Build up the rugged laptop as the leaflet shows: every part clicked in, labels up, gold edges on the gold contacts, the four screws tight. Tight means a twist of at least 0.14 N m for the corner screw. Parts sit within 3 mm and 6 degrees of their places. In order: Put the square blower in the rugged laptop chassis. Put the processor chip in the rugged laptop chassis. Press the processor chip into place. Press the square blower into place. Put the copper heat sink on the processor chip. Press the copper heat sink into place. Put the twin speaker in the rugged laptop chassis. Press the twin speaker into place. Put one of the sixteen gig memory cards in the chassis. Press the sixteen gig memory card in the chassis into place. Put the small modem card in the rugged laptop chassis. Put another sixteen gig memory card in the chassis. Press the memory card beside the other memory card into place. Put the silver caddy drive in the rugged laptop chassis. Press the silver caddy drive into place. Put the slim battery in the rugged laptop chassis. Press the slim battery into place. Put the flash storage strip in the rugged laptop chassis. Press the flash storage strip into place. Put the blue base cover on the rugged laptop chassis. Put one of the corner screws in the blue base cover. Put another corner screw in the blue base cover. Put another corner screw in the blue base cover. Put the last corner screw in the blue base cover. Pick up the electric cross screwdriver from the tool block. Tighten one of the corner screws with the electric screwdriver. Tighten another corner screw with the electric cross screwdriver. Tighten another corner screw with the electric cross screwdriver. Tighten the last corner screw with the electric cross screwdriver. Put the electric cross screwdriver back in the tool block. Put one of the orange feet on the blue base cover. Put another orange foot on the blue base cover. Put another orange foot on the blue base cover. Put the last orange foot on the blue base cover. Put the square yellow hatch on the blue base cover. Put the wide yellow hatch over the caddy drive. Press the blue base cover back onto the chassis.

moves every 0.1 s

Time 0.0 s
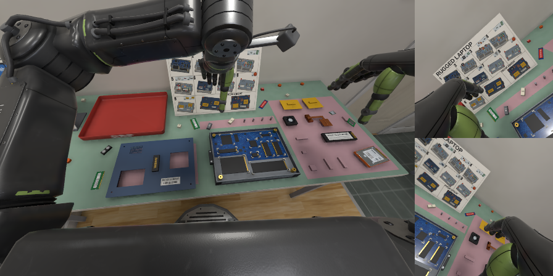C555 R583556317500600501495499600096t515488623i521606624m504606625r487607622l472604602e632546247 L508564333501600500504500400096t515512623i521394624m504394625r487393622l472396602e433529311 E498556

R498498499 L499499499
E510495
E534484
R499499500 E567469
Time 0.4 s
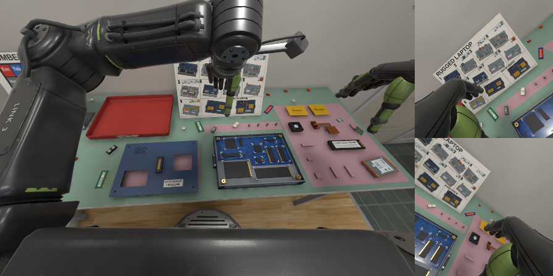C553 R589557310500600501503499600096t515488623i521606624m504606625r487607622l472604602e633546236 L516564332500600500496500400096t515512623i521394624m504394625r487393622l472396602e439530315 E502554

E599454
E620444
E625441
E614446
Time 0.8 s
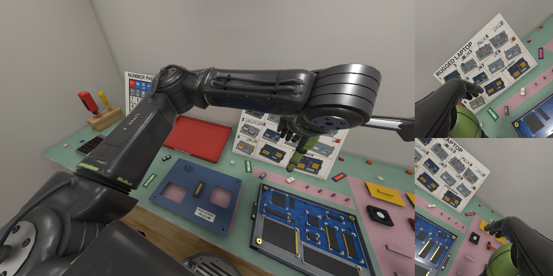C540 R616561255500600501550499587096t515488623i521606624m504606625r487607622l472604602e619552169 L562569309500600500449500414096t515512623i521394624m504394625r487393622l472396602e486534331 E531540

E586459
E551476
hold
hold
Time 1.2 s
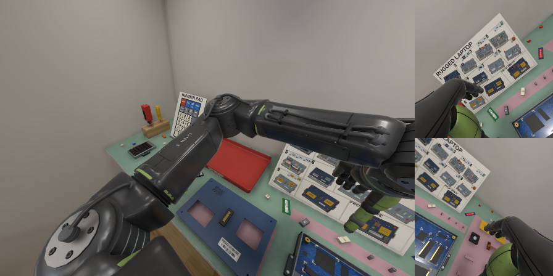C534 R619564226500600501569499573096t515488623i521606624m504606625r487607622l472604602e602554142 L578571291500600500431500428096t515512623i521394624m504394625r487393622l472396602e510537330 E544534

hold
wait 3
E496501
E477504
E445510
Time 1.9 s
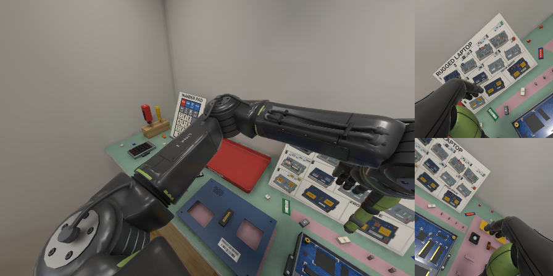C534 R619564228500600501567499574096t515488623i521606624m504606625r487607622l472604602e604554144 L577571293500600500432500427096t515512623i521394624m504394625r487393622l472396602e508537330 E543534

E411516
E386521
E377523
R498498500 E385521
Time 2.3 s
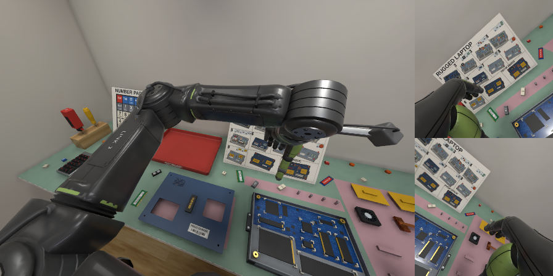C538 R608562278500600501531499595096t515488623i521606624m504606625r487607622l472604602e629552196 L543569320500600500469500405096t515512623i521394624m504394625r487393622l472396602e464535325 E518539

E410516
E445510
hold
hold
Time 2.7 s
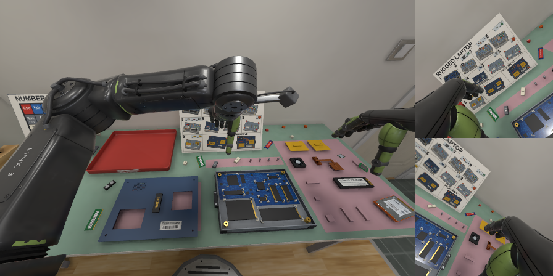C542 R587561310500600501500499600096t515488623i521606624m504606625r487607622l472604602e633551237 L513568329500600500499500400096t515512623i521394624m504394625r487393622l472396602e437534311 E501542

hold
hold
hold
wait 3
R498499501
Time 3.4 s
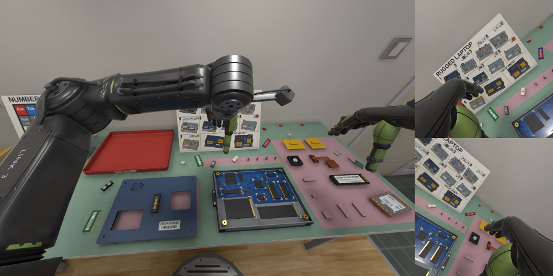C542 R586561311500600501499499600096t515488623i521606624m504606625r487607622l472604602e633551239 L512568330500600500500500400096t515512623i521394624m504394625r487393622l472396602e436534310 E500542

R498500502500500501500e500505504
R498500503500501502500e500513508
R497501505500501503500e500511507
R496501506500500503500e500505506
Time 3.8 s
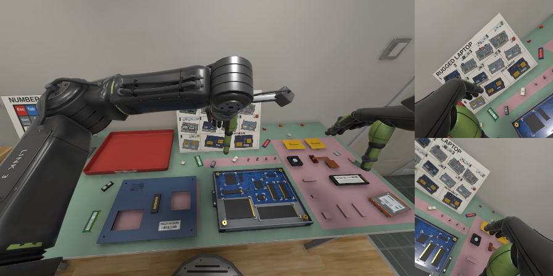C542 R586562312496600500500499600096t515488623i521606624m504606625r487607622l472604602e633553240 L512569330500600500500500400096t515512623i521394624m504394625r487393622l472396602e436534310 E500542

R495501507500500503500e499505508 Le501499499
R494501509500500503500e500506510
R493501510500500503500e499504511 Le501499499
R492501511500500503500e499500510
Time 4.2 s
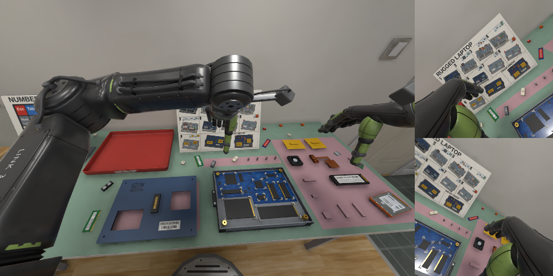C542 R583563317492600500500500600096t515488623i521606624m504606625r487607622l472604602e632555245 L512568330500600500500500400096t515512623i521394624m504394625r487393622l472396602e436533310 E500542

R491501510500500502500e499501511
R490501511500499501500e498498512 Le502503501
R489500512500499501500e498497513
R490498512e497495513 Le501501500
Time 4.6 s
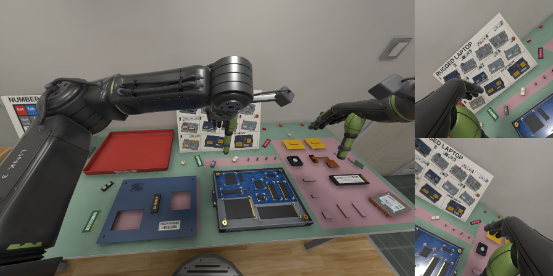C542 R579564322490599499498501600096t515488623i521606624m504606625r487607622l472604602e631555251 L512569329501600500500500400096t515512623i521394624m504394625r487393622l472396602e436534310 E500542

R490498511500499499500e497492512 Le501500500
R490498510e497491512 Le502501500
R490498510500500498500e496490511
R492497510500500497500e496490511
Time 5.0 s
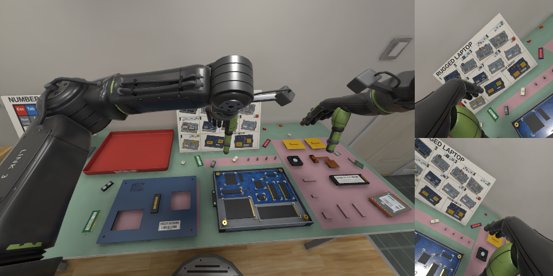C542 R576563327492600499498501600096t515488623i521606624m504606625r487607622l472604602e630551256 L512568329500600500500500400096t515512623i521394624m504394625r487393622l472396602e436534310 E500542

R494496509500500497500e497489508
R495496507501501497500e497488506
R496495506501501497500e498488504
R497496505501500497500e497489504
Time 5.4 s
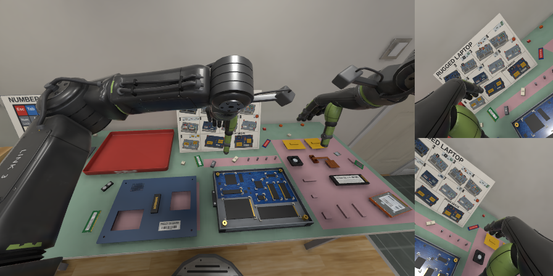C542 R574562331497600500498500600096t515488623i521606624m504606625r487607622l472604602e628546260 L512568329500600500500500400096t515512623i521394624m504394625r487393622l472396602e436534310 E500542

R498497504500501497500e498493504
R498497502500501498500e498494503
R499497501e499496501
R499498500501500499500e500498499
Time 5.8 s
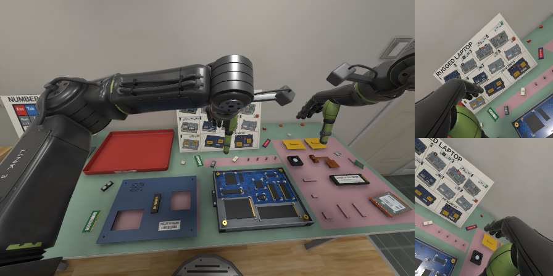C542 R574561332499600500499500600096t515488623i521606624m504606625r487607622l472604602e628543261 L512568329500600500500500400096t515512623i521394624m504394625r487393622l472396602e436534310 E500542

hold
hold
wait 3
R498498498
R498497498
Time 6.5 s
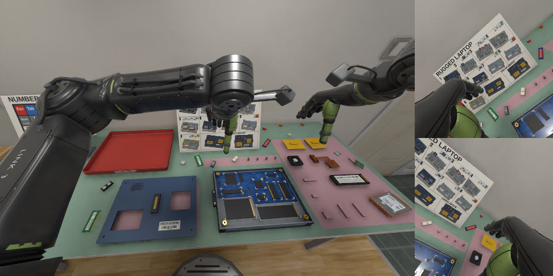C542 R574561332500600500499500600096t515488623i521606624m504606625r487607622l472604602e628543261 L512568329500600500500500400096t515512623i521394624m504394625r487393622l472396602e436533310 E500542

hold
hold
hold
B500498500
B499494501
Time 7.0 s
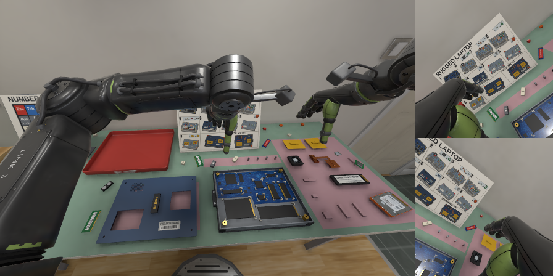C542 R574560332500600500499500600096t515488623i521606624m504606625r487607622l472604602e628543261 L512568329501600500500500400096t515512623i521394624m504394625r487393622l472396602e436533310 E500542

B498487501
B496480502
B495473502
B494467503
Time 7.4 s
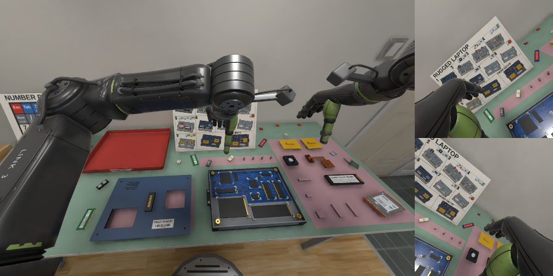C542 R574560332500600500499500600096t515488623i521606624m504606625r487607622l472604602e629543261 L513568329501600500500500400096t515512623i521394624m504394625r487393622l472396602e437533310 E500542

B493461504
B492456504
B492452504
B491448505
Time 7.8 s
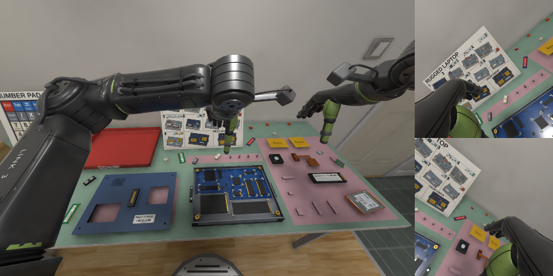C542 R574560332500600500499500600096t515488623i521606624m504606625r487607622l472604602e628543261 L513568329501600500500500400096t515512623i521394624m504394625r487393622l472396602e437533310 E500542

B490444506
B490442505
B490440505
B490439506
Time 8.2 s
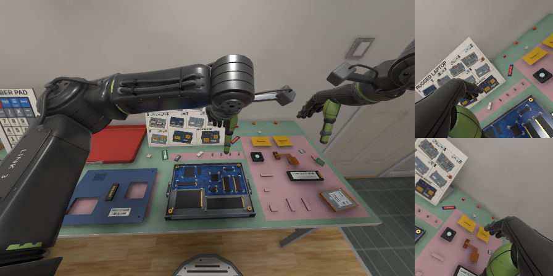C542 R574561332500600500499500600096t515488623i521606624m504606625r487607622l472604602e628543261 L512568329500600500500500400096t515512623i521394624m504394625r487393622l472396602e436533310 E500542

B490439506
B490441505
B490442505
B490444505
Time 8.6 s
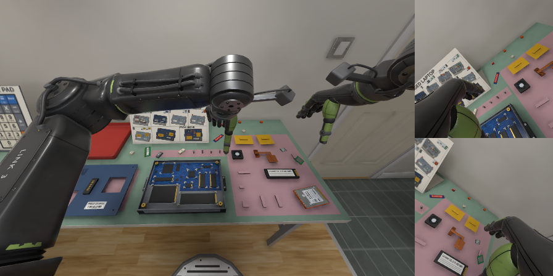C542 R574561332500600500499500600096t515488623i521606624m504606625r487607622l472604602e627542261 L512568329500600500500500400096t515512623i521394624m504394625r487393622l472396602e436533310 E500542

B490447505
B491450505
B492455505
B493460504
